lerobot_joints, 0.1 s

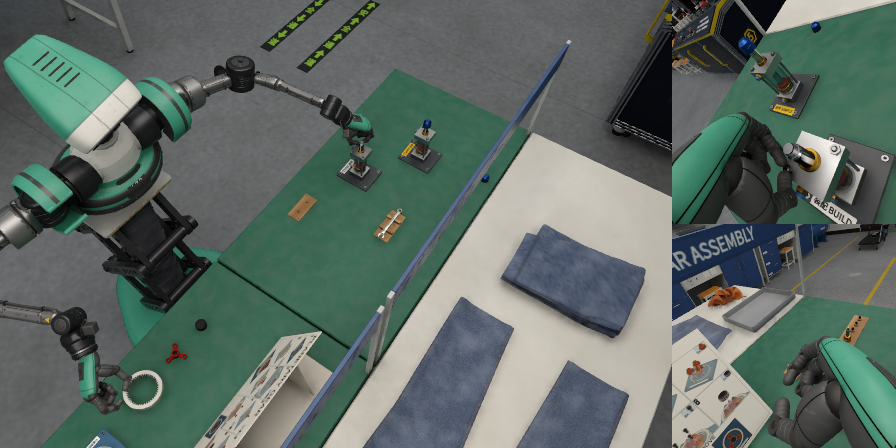R joints 96 95 -90 120 41 -58 127, 532 -442 272, 69 27 -67, 35 -94 -1, 6, tips 17 32 106, 18 62 108, 7 43 74, -9 40 66, -22 39 59. L joints 19 78 -12 83 49 -67 56, 477 638 128, -1 0 -100, -58 -82 0, 0, tips 17 -35 106, 19 -55 108, 6 -44 67, -10 -42 60, -22 -41 54. Torso joints 269. Base. Camera 1123 -468 1574, -30 45 -84, 82 57 2
{"right_j1.pos": 96.0, "right_j2.pos": 94.9, "right_j3.pos": -89.6, "right_j4.pos": 120.5, "right_j5.pos": 40.7, "right_j6.pos": -57.8, "right_j7.pos": 127.3, "right_grip.pos": 7, "right_thumb_x.pos": 16.8, "right_thumb_y.pos": 31.6, "right_thumb_z.pos": 105.9, "right_index_x.pos": 17.8, "right_index_y.pos": 62.4, "right_index_z.pos": 108.0, "right_middle_x.pos": 6.7, "right_middle_y.pos": 43.4, "right_middle_z.pos": 74.1, "right_ring_x.pos": -9.5, "right_ring_y.pos": 40.3, "right_ring_z.pos": 65.6, "right_little_x.pos": -21.6, "right_little_y.pos": 39.3, "right_little_z.pos": 59.1, "left_j1.pos": 18.7, "left_j2.pos": 78.1, "left_j3.pos": -12.1, "left_j4.pos": 82.6, "left_j5.pos": 48.5, "left_j6.pos": -67.3, "left_j7.pos": 55.9, "left_grip.pos": 0, "left_thumb_x.pos": 16.6, "left_thumb_y.pos": -34.8, "left_thumb_z.pos": 106.1, "left_index_x.pos": 18.7, "left_index_y.pos": -55.1, "left_index_z.pos": 107.5, "left_middle_x.pos": 6.1, "left_middle_y.pos": -43.7, "left_middle_z.pos": 66.6, "left_ring_x.pos": -10.3, "left_ring_y.pos": -41.9, "left_ring_z.pos": 59.5, "left_little_x.pos": -21.7, "left_little_y.pos": -40.8, "left_little_z.pos": 53.7, "t1.pos": 268.9, "forward.pos": 0.0, "left.pos": 0.0, "turn_left.pos": 0.0}

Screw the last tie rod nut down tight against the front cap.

{"right_j1.pos": 96.0, "right_j2.pos": 94.9, "right_j3.pos": -89.6, "right_j4.pos": 120.4, "right_j5.pos": 40.8, "right_j6.pos": -57.9, "right_j7.pos": 127.2, "right_grip.pos": 7, "right_thumb_x.pos": 16.9, "right_thumb_y.pos": 31.5, "right_thumb_z.pos": 105.9, "right_index_x.pos": 17.6, "right_index_y.pos": 62.6, "right_index_z.pos": 108.3, "right_middle_x.pos": 6.7, "right_middle_y.pos": 43.5, "right_middle_z.pos": 74.3, "right_ring_x.pos": -9.5, "right_ring_y.pos": 40.4, "right_ring_z.pos": 65.2, "right_little_x.pos": -21.4, "right_little_y.pos": 39.3, "right_little_z.pos": 58.4, "left_j1.pos": 6.0, "left_j2.pos": 86.2, "left_j3.pos": -7.2, "left_j4.pos": 80.5, "left_j5.pos": 68.7, "left_j6.pos": -50.3, "left_j7.pos": 32.3, "left_grip.pos": 0, "left_thumb_x.pos": 19.3, "left_thumb_y.pos": -44.6, "left_thumb_z.pos": 102.1, "left_index_x.pos": 20.7, "left_index_y.pos": -45.9, "left_index_z.pos": 103.4, "left_middle_x.pos": 6.1, "left_middle_y.pos": -44.7, "left_middle_z.pos": 65.3, "left_ring_x.pos": -10.2, "left_ring_y.pos": -41.8, "left_ring_z.pos": 58.0, "left_little_x.pos": -21.5, "left_little_y.pos": -40.8, "left_little_z.pos": 53.4, "t1.pos": 268.8, "forward.pos": 0.0, "left.pos": -0.1, "turn_left.pos": 0.0}
